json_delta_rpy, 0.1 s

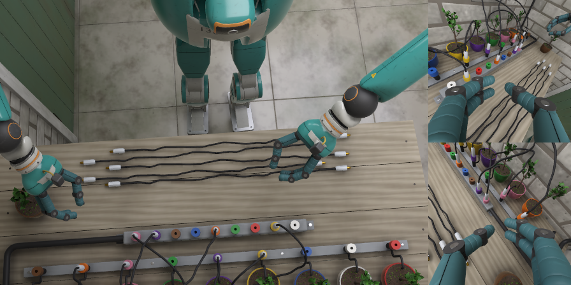R 543 -385 171, 53 38 -76, 78 -56 27, 16, tips 0 -17 146, 12 16 146, -12 16 147. L 492 93 177, 44 -69 -57, -72 -66 23, 16, tips 0 17 146, 12 -16 147, -12 -16 147. Base. Camera 707 -79 1221, -27 2 -96, 8 100 0

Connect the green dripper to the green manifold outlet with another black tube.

{"right": {"position": {"x": -10.9, "y": 5.4, "z": 1.0}, "rotation": {"roll": -2.1, "pitch": 4.4, "yaw": 3.4}, "grip": 0.13}, "left": {"position": {"x": -2.6, "y": 19.4, "z": 0.1}, "rotation": {"roll": 2.9, "pitch": 0.7, "yaw": -3.5}, "grip": 0.13}}
